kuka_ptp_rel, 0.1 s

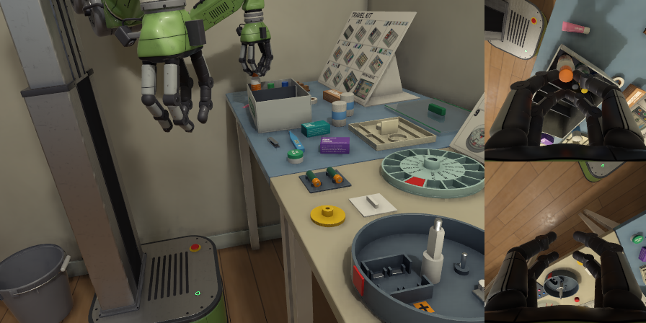R joints 68 -28 90 52 119 150 -6, 224 -550 997, 0 0 -100, 54 84 0, 24, tips 18 -20 147, 18 20 147, -18 20 147, -18 -19 146. L joints -19 -12 55 72 64 -153 -71, 457 69 937, 0 1 -100, 90 44 0, 17, tips 19 17 146, 18 -16 146, -18 -5 147, -18 5 147. Torso joints 772. Base. Camera 246 -1069 1147, 10 91 -41, 98 -16 -11

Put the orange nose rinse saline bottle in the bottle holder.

R: GRIP(24.6)
L: PTP_REL {A1 0.02, A2 0.34, A3 -0.93, A4 0.25, A5 -0.70, A6 0.84, A7 -0.72}
L: GRIP(1.9)
